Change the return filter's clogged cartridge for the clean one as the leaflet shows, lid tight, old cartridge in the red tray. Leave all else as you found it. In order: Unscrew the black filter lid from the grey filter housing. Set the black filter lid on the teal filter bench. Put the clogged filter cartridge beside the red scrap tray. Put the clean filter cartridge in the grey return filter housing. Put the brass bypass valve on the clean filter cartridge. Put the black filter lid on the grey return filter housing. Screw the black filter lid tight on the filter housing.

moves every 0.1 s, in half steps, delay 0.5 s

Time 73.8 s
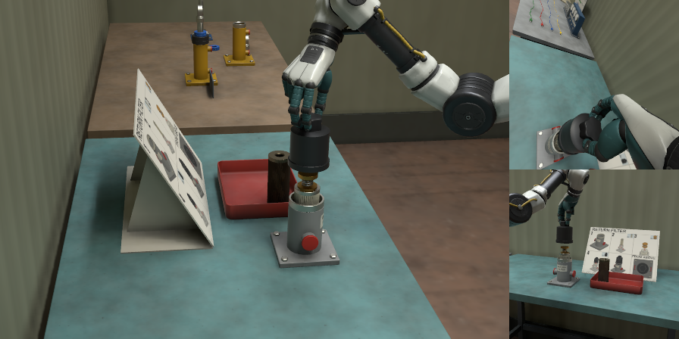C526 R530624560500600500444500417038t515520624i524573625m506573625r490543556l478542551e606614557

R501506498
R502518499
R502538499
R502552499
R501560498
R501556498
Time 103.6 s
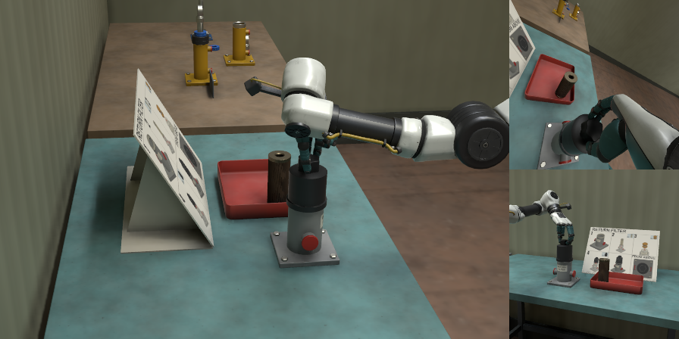C526 R530646560500600501537499593038t507520624i526571625m507574626r490543556l478542551e598615522

Ri499500500m500499500r500500503l500500502
R502498499t502501500r500500502l500500503
Rr500500502
Rr500500502l500500503
Rr500500502
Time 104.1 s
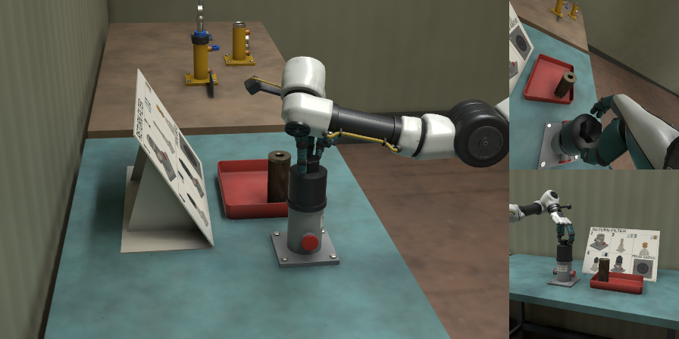C526 R530646560500600501538500592065t513507624i525586626m507586626r490540561l479539555e598614522

Rr500500502
R501496498
Rt500494500i500506500m500506500
R501486498500496500500t500493500i500507500m500507500
R504474499498490501500
R504456501498480501500
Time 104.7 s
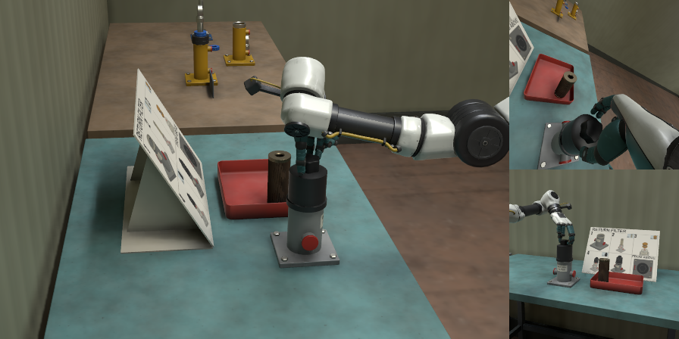C526 R530646560500600501538500592063t515508624i524586626m507586626r490540565l478539559e598614522

R504442507500472500500
R505430524500470500500
R505430540500476500500
R506438557
R504446563
R504458557500502500500
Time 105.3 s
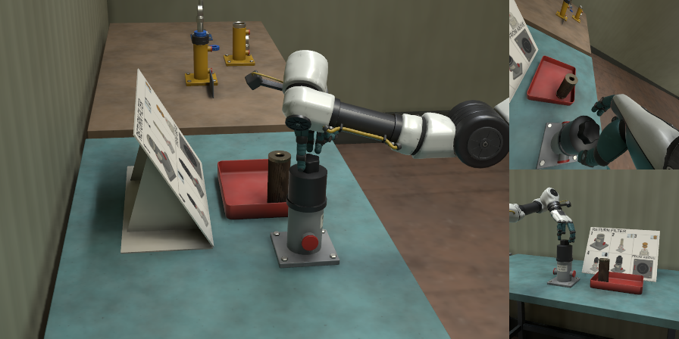C526 R530642561500600500532500595076t515501624i524592626m507592626r490540566l478539559e598615522

R504470543500504500500
R505480526
R504486513502504501500
hold
hold
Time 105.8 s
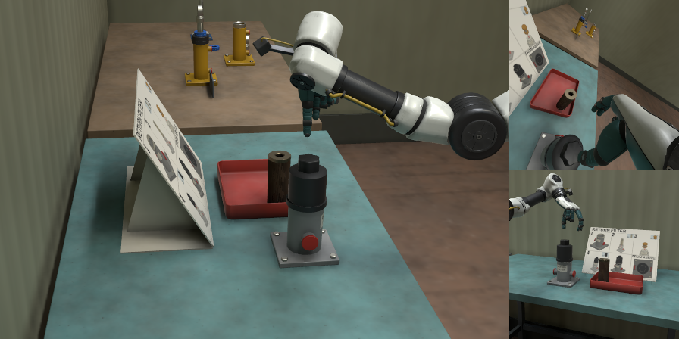C526 R531628571500600499517501599076t515501624i524592626m507592626r490540566l478539559e598613529

R501496498500500500500
hold
hold
hold
hold
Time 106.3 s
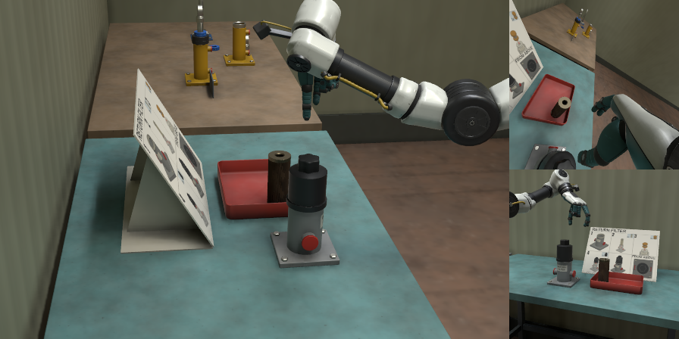C526 R531624578500600500519500598076t515501624i524592626m507592626r490540566l478539559e596609533

hold
hold
hold
hold
hold
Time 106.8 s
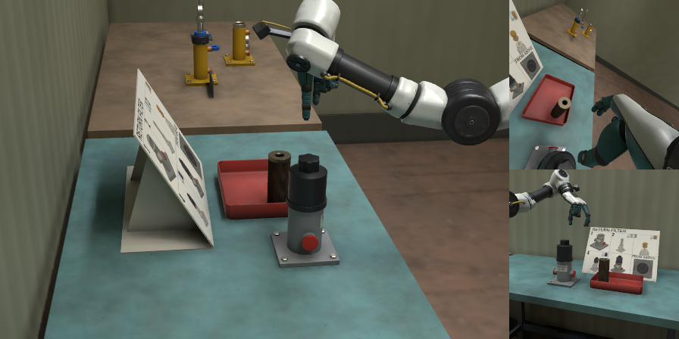C526 R531624578500600500520500598076t515501624i524592626m507592626r490540566l478539559e596609533

hold
hold
hold
hold
